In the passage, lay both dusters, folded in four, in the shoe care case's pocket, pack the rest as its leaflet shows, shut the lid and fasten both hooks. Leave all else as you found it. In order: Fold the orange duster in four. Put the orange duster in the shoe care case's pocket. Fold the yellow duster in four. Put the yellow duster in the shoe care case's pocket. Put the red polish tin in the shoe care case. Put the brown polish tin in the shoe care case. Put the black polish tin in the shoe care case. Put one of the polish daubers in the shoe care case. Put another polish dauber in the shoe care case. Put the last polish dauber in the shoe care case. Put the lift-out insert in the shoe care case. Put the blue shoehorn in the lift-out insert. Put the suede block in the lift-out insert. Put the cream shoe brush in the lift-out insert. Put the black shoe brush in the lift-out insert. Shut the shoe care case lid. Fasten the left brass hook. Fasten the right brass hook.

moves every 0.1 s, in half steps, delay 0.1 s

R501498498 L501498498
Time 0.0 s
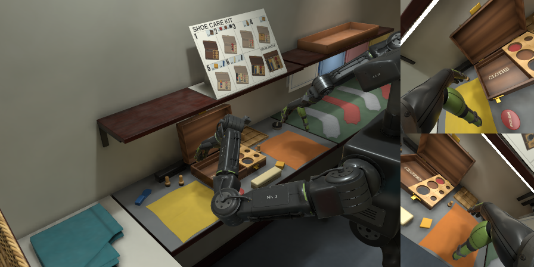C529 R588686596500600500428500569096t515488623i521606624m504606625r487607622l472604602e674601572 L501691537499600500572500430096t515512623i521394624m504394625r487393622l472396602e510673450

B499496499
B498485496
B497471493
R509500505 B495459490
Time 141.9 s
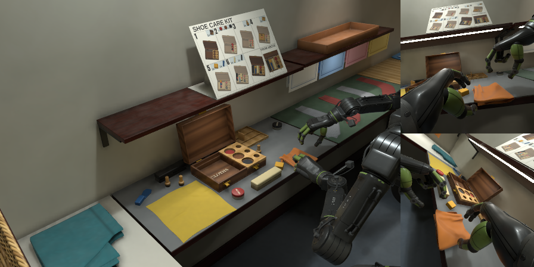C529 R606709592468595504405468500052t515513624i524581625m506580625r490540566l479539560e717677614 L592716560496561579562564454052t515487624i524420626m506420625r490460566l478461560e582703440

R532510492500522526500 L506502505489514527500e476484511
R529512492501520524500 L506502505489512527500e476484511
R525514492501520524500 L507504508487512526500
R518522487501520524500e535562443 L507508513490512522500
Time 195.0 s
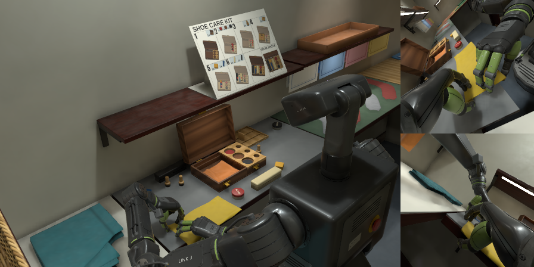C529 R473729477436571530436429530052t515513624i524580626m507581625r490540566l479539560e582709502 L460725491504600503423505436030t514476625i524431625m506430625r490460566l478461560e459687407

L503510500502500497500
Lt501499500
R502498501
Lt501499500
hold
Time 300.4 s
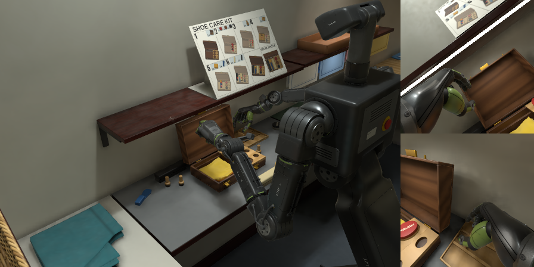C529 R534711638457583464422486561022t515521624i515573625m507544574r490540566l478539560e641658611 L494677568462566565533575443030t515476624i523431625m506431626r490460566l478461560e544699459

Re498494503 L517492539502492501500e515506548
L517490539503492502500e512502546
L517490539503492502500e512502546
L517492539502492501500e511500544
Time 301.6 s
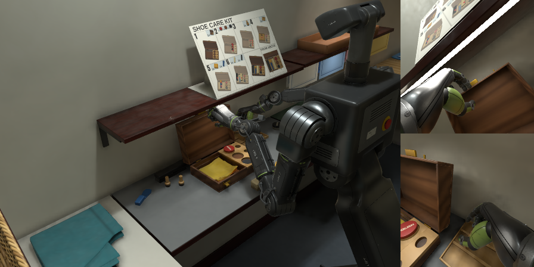C529 R534711638457583464422486561022t515521624i515573625m507544574r490540566l478539560e641657612 L503673592450562560539579452030t515476624i523431625m506431626r490460566l478461560e553699486

hold
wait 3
Lt500508500i499495500m498497499r499500503l501500503
Ll501499503
Li498495500m498496499r499500503l499500503
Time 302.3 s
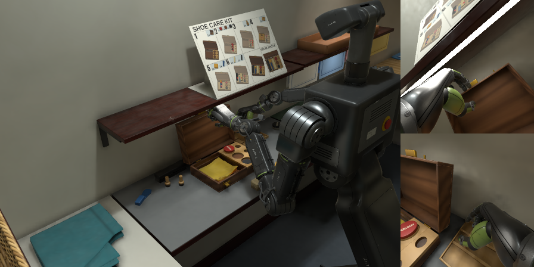C529 R534711638457583464422486561022t515521624i515573625m507544574r490540566l478539560e641657612 L503673592450562560539579452036t515480624i523429625m505430625r490460568l479461561e553699487

Li498494500m499495500r499499503l499500503
Li499495500m500495500r499499503
Lm500495500r499499504l500500503
Lr500499504l500499503
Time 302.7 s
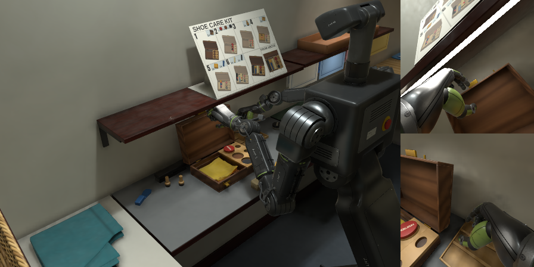C529 R534711638457583464422486561022t515521624i515573625m507544574r490540566l478539560e641657612 L503673592450562560539579452046t515484624i521422625m504424625r488459572l478461565e553699487

Lr500499504l500499503
Lr500499504l500499503
Lr500499504l500499503
Lr500498504l500499503
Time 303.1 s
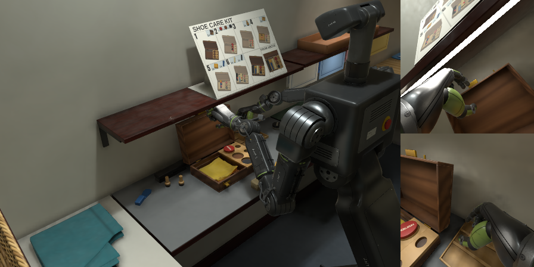C529 R534711638457583464422486561022t515521624i515573625m507544574r490540566l478539560e641657612 L503673592450562560539579452047t515484624i521422625m504421625r488458577l477460569e553699487

Lr500498504l500499503
Lr500498504l500499503
L496498505502500501500r500498504l500499503
L493498512r500498504l500498503e483496509
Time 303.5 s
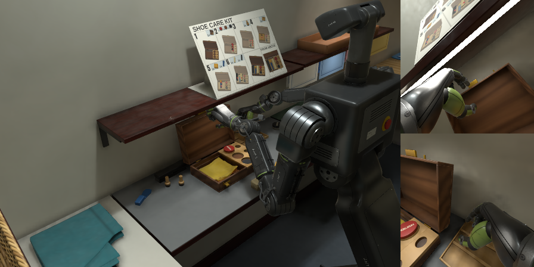C529 R534711638457583464422486561022t515521624i515573625m507544574r490540566l478539560e641657612 L503673592449562561539579452047t515484624i521422625m504421625r488456583l477459573e553699487

L488498521503500502500r500498503l500498503e468492511
L484500526505500504500r500498503l500498503e464490513
L486498527505500504500r500498503l500498503e465488515
L486498524503500502500r500497503l499498503e465488515
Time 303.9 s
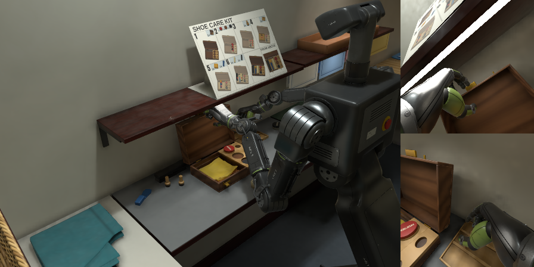C529 R534711638457583464422486561022t515521624i515573625m507544574r490540566l478539560e641657612 L500673598448559562537581454047t515484624i521422625m504421625r488453587l477456577e547698489

L487496523r500497503l499498503e469488516
L484496520502500501500r500497503l500498503e472488516
L483494517r500497503l500498503e472488516
L485494516r500497503l500498503e473486514
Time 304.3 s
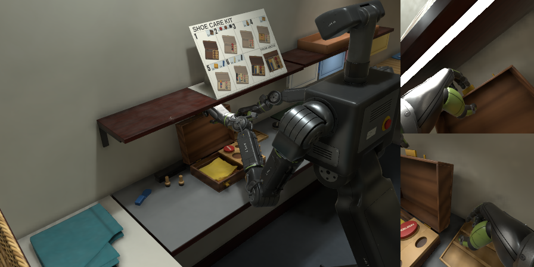C529 R534711638457583464422486561022t515521624i515573625m507544574r490540566l478539560e641657612 L496673604447557563536582456047t515484624i521422625m504421625r488449591l477454581e541695492

L486496514r500497503e477486513
L488500511r500497503l500499502e478488511
L490502510498500499500r500497503l500499502e477490510
L490502510r500497503e478488508
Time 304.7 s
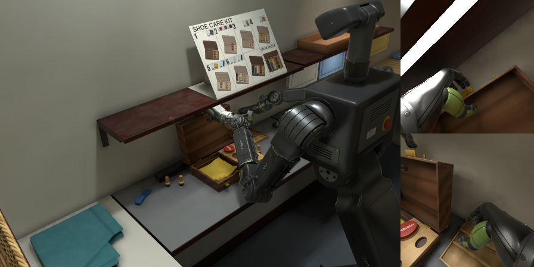C529 R534711638457583464422486561022t515521624i515573625m507544574r490540566l478539560e641657612 L493673607447558562537582455047t515484624i521422625m504421625r488445595l477452584e536693495

L491502508r500496503l500499502e479488507
L493500505r500496503e482490503
hold
Lr500499502l500500501
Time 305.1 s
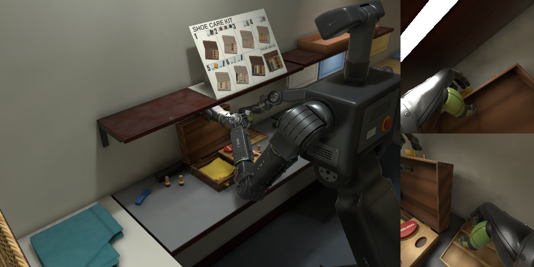C529 R534711638457583464422486561022t515521624i515573625m507544574r490540566l478539560e641657612 L492673609448558562537581455047t515484624i521422625m504421625r488441599l476451586e531691496

Lr500499502l500500501
Ll500500501
L500498497r500499502l500500501
L500496497l500500501
L500492497r500499502l500500501e484492500
Ll500499502
Lr500499502
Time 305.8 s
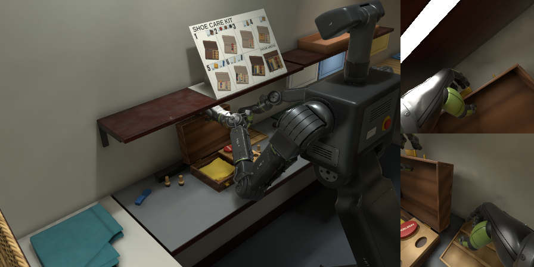C529 R534711638457583464422486561022t515521624i515573625m507544574r490540566l478539560e641657612 L492673609448558562537581455047t515484624i521422625m504421625r488439603l476451588e530690496

hold
Lr500499502l500499501
Lr499503501l501502500
Lr500502501l500499502
Lr500499502l500497502
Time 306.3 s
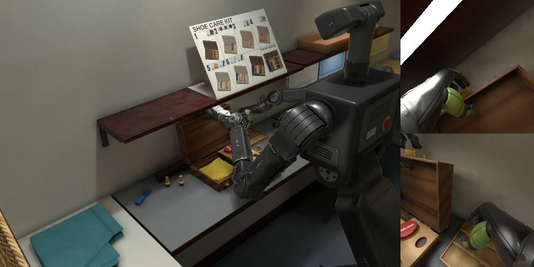C529 R534711638457583464422486561022t515521624i515573625m507544574r490540566l478539560e641657612 L492673609448558562537581455047t515484624i521422625m504421625r488439605l477451590e529690496

Ll500496502
Lr500498502l500497502
Lr500498502
Ll500499502
Lr500499502
Lr500498502l500499502
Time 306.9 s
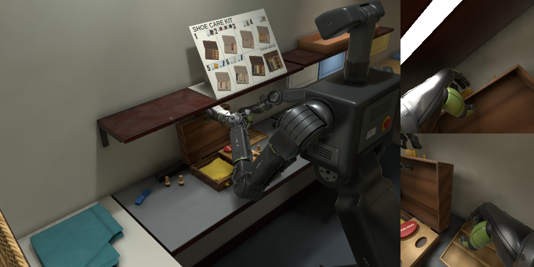C529 R534711638457583464422486561022t515521624i515573625m507544574r490540566l478539560e641657612 L492672609448558562537581455047t515484624i521422625m504421625r488437609l476446595e529690496

hold
Lr500497502l500499502
Lr499496502l500499502
Ll500498502
Li500499500r499496502
Lt500503501i500495501m500498501r500496502
Lt500511502i500489502m500491502r500493505l499497502
Lt500521500i500479500m500483501r500485509l498485508
Lt500522498i500480498m500483500r500473510l497468509
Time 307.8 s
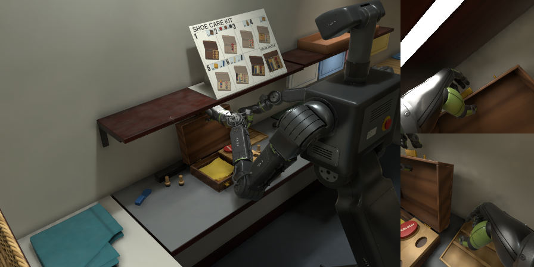C529 R534711638457583464422486561022t515521624i515573625m507544574r490540566l478539560e641657612 L492673609447558562537581455056t515488625i521415626m504418626r487432612l476442599e529690496

Lt500516498i500488498m500483499r500467506l497463503
Lt500509498i500495499m500488499r500475502l498472496
Li500497499
hold
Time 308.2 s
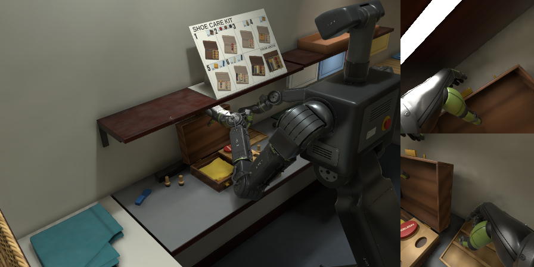C529 R534711638457583464422486561022t515521624i515573625m507544574r490540566l478539560e641657612 L492673609448558562537581455096t515511623i521396625m504396626r487397622l472402605e529689496

Lt500496501i500502501m500502500r500502500l500504502
L500498497498500499500t500483502i500512501m500512500r500512500l500506503
Lt500484501e487494500
Lt500488500i500510499m500512500r500510499l501512504e483492499
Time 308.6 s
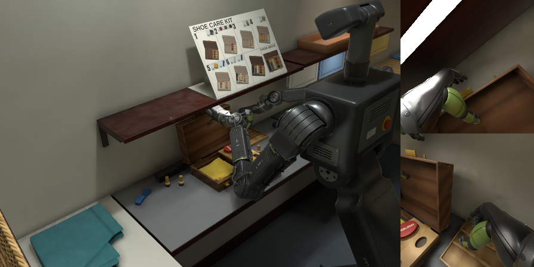C529 R534711638457583464422486561022t515521624i515573625m507544574r490540566l478539560e641657612 L492673609448559562537581454092t515506624i521400626m504398625r487398622l472402605e529689496

L500498497t500490500i500509500m500512500r500511500l501514503e483492499
L500500497t500493500i500511500m500512500r500512500e483492499
L500500497t500494500i500505500m500510500r500511500l500505500e483490499
Lt500496500i500504500m500505500r500505500e484490500
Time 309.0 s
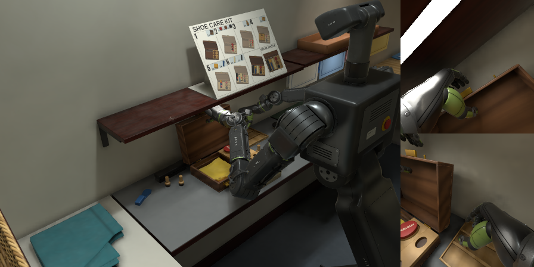C529 R534711638457583464422486561022t515521624i515573625m507544574r490540566l478539560e641657612 L492673609448559562537581454060t515490625i521415626m504415625r487414622l473417609e525688495

L500498497498500499500t500499500i500501500m500500499r500503500
L500500497t500495500i500504500m500501500
Lt500501500i500501500e492494501
Lt500495499i500503499m500503500
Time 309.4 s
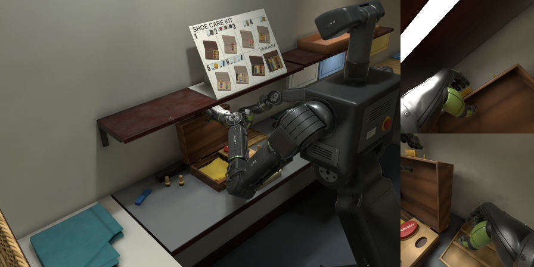C529 R534711638457583464422486561022t515521624i515573625m507544574r490540566l478539560e641657612 L492673609448560561538580454052t515486625i521419626m504419625r487420622l473418609e523687495

L500498497t500501500i500501500m500501500
L500500497500500497500
Lt500502500i500499500
L500498497
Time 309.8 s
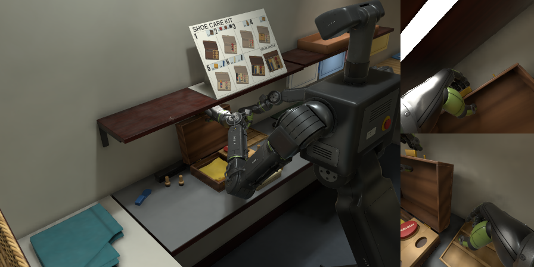C529 R534711638457583464422486561022t515521624i515573625m507544574r490540566l478539560e641657612 L492674609449560561538580453049t515485624i521421626m504421625r487420622l473418609e522686495

L502500497
L502500497498500499500
L500500497
hold
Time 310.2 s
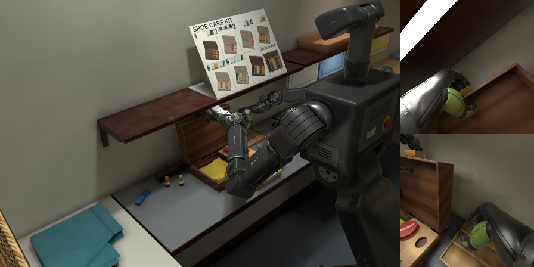C529 R534711638457583464422486561022t515521624i515573625m507544574r490540566l478539560e641657612 L492674609449561561539579453050t515486624i521421625m504421625r487420622l473418609e522686495

L500500497
hold
hold
L501500496498500499500
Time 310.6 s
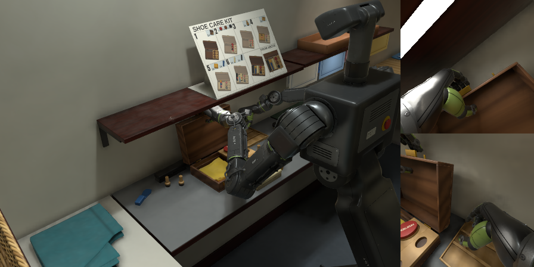C529 R534711638457583464422486561022t515521624i515573625m507544574r490540566l478539560e641657612 L492674609449561561539579453050t515486624i521421625m504421625r487420622l473418609e522686495

L501502496497500498500
L502504494495500496500
L505506494495500496500
L506504492
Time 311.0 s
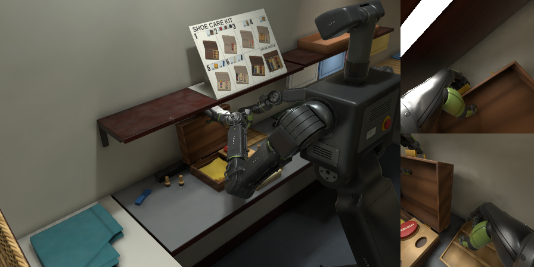C529 R534711638457583464422486561022t515521624i515573625m507544574r490540566l478539560e641657612 L492676609451564559541577451050t515486624i521421625m504421625r487420622l473418609e522686495

L507500488
L510496485
L512494482
L513494480502500501500
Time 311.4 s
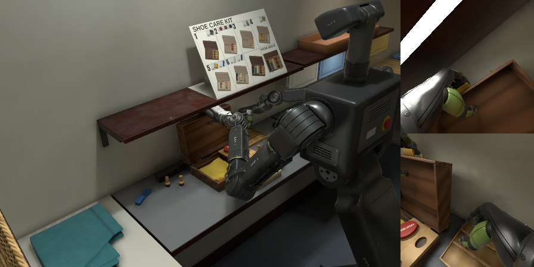C529 R534711638457583464422486561022t515521624i515573625m507544574r490540566l478539560e641657612 L494676607451565558541576450050t515486624i521420625m504421625r487420622l473418609e522687493

L513494480503500502500i500502500
L513494480
L515494481502500501500
L516494480503500502500i500503500
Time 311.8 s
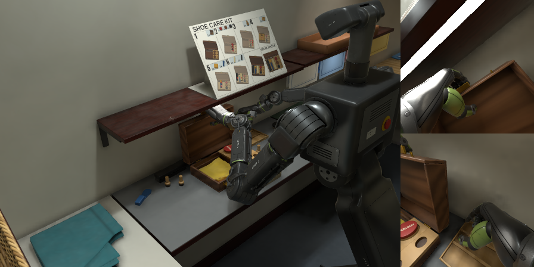C529 R534711638457583464422486561022t515521624i515573625m507544574r490540566l478539560e641657612 L497675603450563559540577451050t515486624i521420625m504421625r487419622l473418609e523688490

L516494477r500501500
L517494475503500502500
L519494477e502506484
L516496480503500502500e501504486
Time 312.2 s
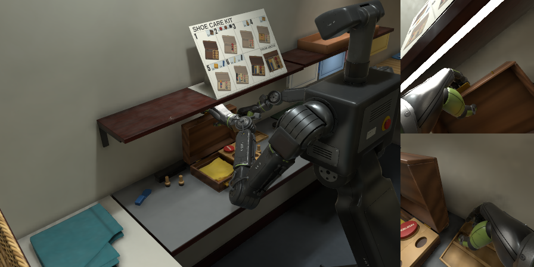C529 R534711638457583464422486561022t515521624i515573625m507544574r490540566l478539560e641657612 L501674599449561561539579452050t515486624i521421625m504421625r487420622l473418609e525690487

L510496485
L505496491
hold
hold
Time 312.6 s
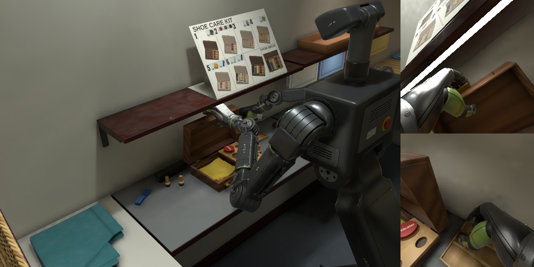C529 R534711638457583464422486561022t515521624i515573625m507544574r490540566l478539560e641657612 L503673596449560561538580453050t515486624i521421625m504421625r487420622l473418609e525691484

L505498491i499501500
L511498483
L517498478502500501500
L520498475
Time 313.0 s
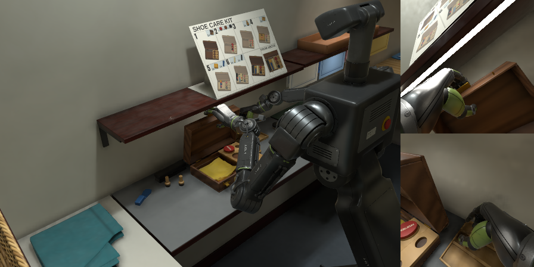C529 R534711638457583464422486561022t515521624i515573625m507544574r490540566l478539560e641657612 L504673594449560561538580453050t515486624i521421625m504421625r487420622l473418609e526691483

L518500474503500500500
L518500474
L519500477502500501500
L519502477i501501500
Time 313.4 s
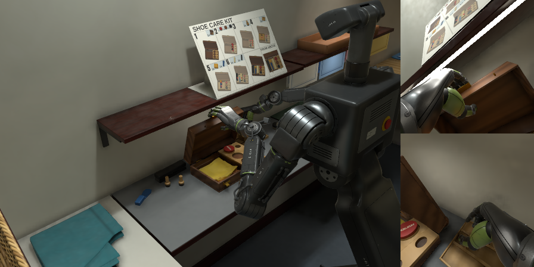C529 R534711638457583464422486561022t515521624i515573625m507544574r490540566l478539560e641657612 L508674589449559562538581454049t515486624i520421625m504421625r487420622l473418609e528693478

L517504478
L517502478i501500500e504502485
L517504478e502502484
L516506477e505504484
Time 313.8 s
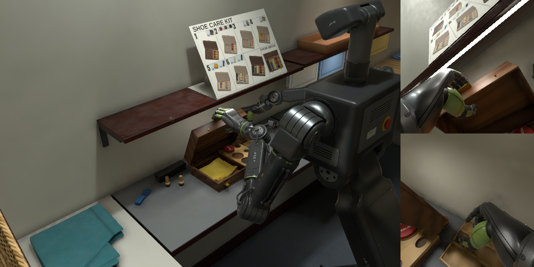C529 R534711638457583464422486561022t515521624i515573625m507544574r490540566l478539560e641657612 L512675585448559562537581455049t515486624i521421625m504421625r487420622l473418609e530695474

L515512478e509506482
L516516480498500499500i499500500e512504482
L516520480e512504482
L515522481e512504479
